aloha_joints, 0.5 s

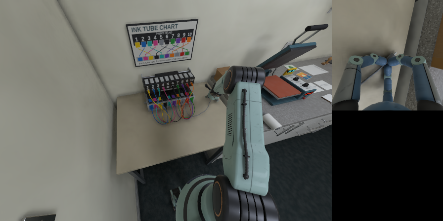R joints 27 57 80 104 -6 -33, 631 -373 858, 47 -39 -79, -25 -92 31, 6, tips 0 -12 133, 8 5 131, -9 6 132. Torso joints 310. Base. Head -14 52. Camera 42 192 1556, 60 -15 -78, -25 -97 0
[0.477, 0.998, 1.391, 1.815, -0.103, -0.570, 0.04, 0.000, -0.012, 0.133, 0.008, 0.005, 0.131, -0.009, 0.006, 0.132, 0.310, 0.000, 0.000, 0.000, -0.251, 0.899]

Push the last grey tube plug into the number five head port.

[0.478, 0.973, 1.400, 1.964, -0.107, -0.718, 0.00, 0.000, -0.007, 0.129, 0.006, 0.003, 0.131, -0.005, 0.002, 0.128, 0.310, 0.000, 0.000, 0.000, -0.251, 0.899]
